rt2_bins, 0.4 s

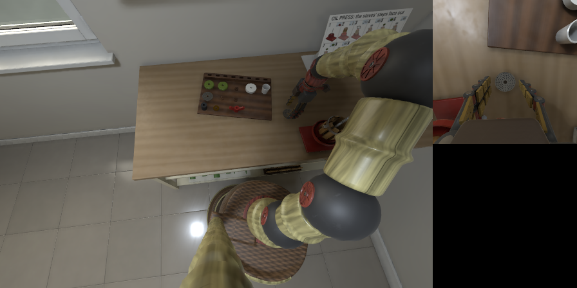R 581 -62 45, 0 1 -100, 97 25 0, 70. Base. Camera 32 204 779, 35 8 -93, 23 -97 0

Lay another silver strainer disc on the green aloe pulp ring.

0 129 125 120 127 128 128 120 128 128 128
